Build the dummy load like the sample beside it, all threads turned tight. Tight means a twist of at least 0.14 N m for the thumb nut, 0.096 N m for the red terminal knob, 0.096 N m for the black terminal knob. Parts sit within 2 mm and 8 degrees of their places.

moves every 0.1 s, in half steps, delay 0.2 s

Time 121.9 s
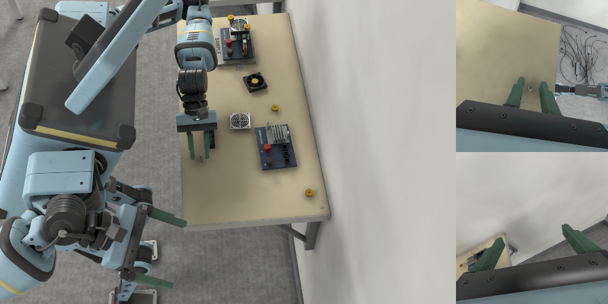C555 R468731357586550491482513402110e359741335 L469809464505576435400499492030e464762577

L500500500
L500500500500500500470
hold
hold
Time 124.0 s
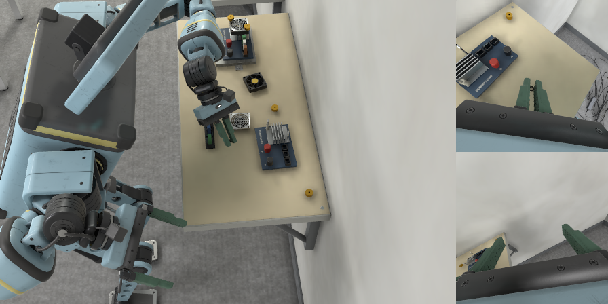C555 R468731357586550491482513402110e359741335 L493797468537576447419500442009e466756575

L553488511500464500500e514494476
L551490512500464500500e514494476
L552492514500464500500
L552492514500464500500
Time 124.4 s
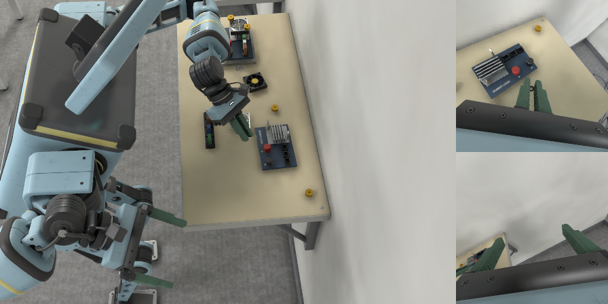C555 R468731357586550491482513402110e359742335 L505794471550576459437499422009e469755570

L549492513502466499500
L547494514502468499500
L543496510500470500500
L535498510500474500500
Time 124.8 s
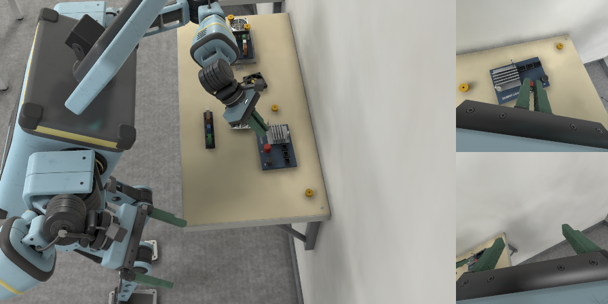C555 R468731357586550491482513402110e359742335 L516792474559577474461499408009e472754565

L526500508499482498500
L516500504499488498500
L508500502
L503500501
